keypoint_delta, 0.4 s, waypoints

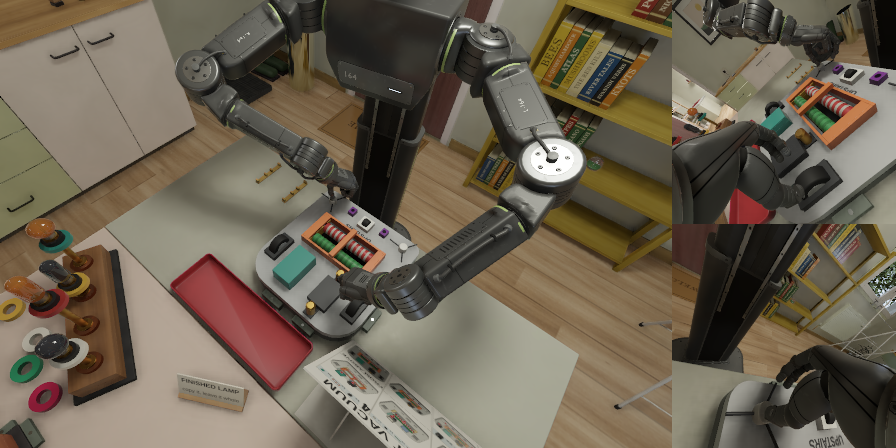R 43 733 617, -3 100 -2, 94 4 34, 30, tips 13 18 105, 20 61 105, 6 61 105, -8 34 55, -18 33 50. L 77 682 297, 1 100 0, 77 -1 -64, 37, tips 13 -15 104, 20 -64 105, 6 -64 105, -8 -34 56, -18 -33 50. Base. Camera 813, 3 82 57, 100 -4 0

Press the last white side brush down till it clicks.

R469477516498501505508499501t499499499i500500500m500500500r500500500l499500499 L531489473521500490478500512t500512500i500488500m500488500l500500499 B500500500
